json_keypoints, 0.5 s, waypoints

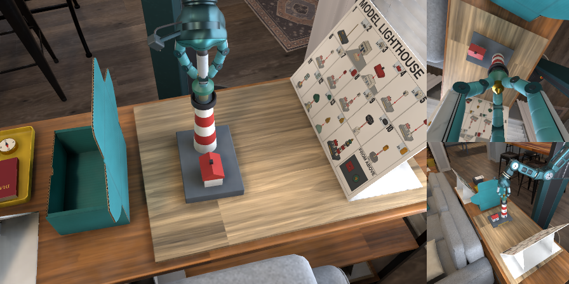R 156 -502 277, 0 0 -100, -35 94 0, 18, tips 0 -17 152, 15 9 152, -15 9 152. Base. Camera 344 -1026 792, -18 57 -80, 96 29 -1
{"arm": {"points": [156.5, -501.9, 397.5, 163.2, -520.0, 277.5, 149.6, -484.2, 277.5], "thumb": [0.0, -17.0, 152.3], "index": [15.1, 8.7, 152.3], "middle": [-15.4, 8.9, 152.1]}, "base": [0.0, 0.0, 0.000]}

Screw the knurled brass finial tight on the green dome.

{"arm": {"points": [156.3, -502.3, 397.9, 176.3, -506.6, 277.8, 135.4, -497.2, 278.0], "thumb": [0.0, -19.0, 152.3], "index": [16.1, 9.7, 152.3], "middle": [-17.4, 9.9, 152.1]}, "base": [-0.1, 0.0, 0.000]}
